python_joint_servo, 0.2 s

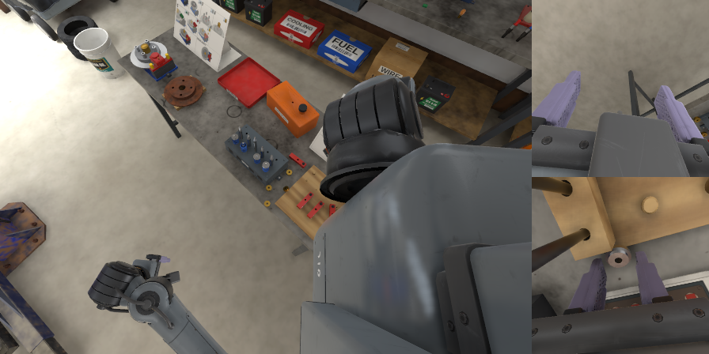R joints -40 48 -76 64 30 -3 -149, -231 -400 25, 5 10 -99, 69 -72 -4, 38. L joints 18 -7 -37 86 21 -106 17, 463 -7 302, 0 0 -100, 0 -100 0, 94. Torso joints 772. Base. Head -85 68. Camera 165 -57 1020, 3 -37 -93, -100 -9 0
right.servo_j([-0.693, 0.836, -1.332, 1.119, 0.532, -0.044, -2.606])
right.gripper.move(0.038)
left.servo_j([0.320, -0.120, -0.642, 1.507, 0.360, -1.852, 0.298])
left.gripper.move(0.094)
torso.move(0.772)
base.move(0.000, 0.000, 0.000)
head.move(-1.484, 1.186)

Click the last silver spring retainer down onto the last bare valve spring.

right.servo_j([-0.690, 0.831, -1.332, 1.112, 0.529, -0.043, -2.605])
